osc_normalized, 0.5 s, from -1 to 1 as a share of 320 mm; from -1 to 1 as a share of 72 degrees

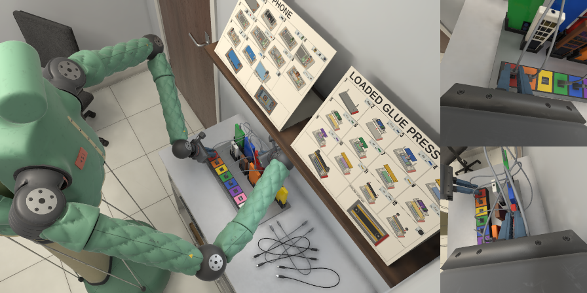R 801 161 195, -28 63 -72, 91 42 1, 6. L 582 264 77, 64 29 -72, 40 -91 -1, 15. Base. Camera 578 -699 1625, 3 54 -84, 100 -9 -3

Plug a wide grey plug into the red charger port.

[0.000, -0.001, -0.025, 0.000, 0.000, 0.000, 1.00, -0.002, 0.001, -0.024, 0.000, 0.000, 0.000, 1.00, 0.000, 0.000, 0.000]
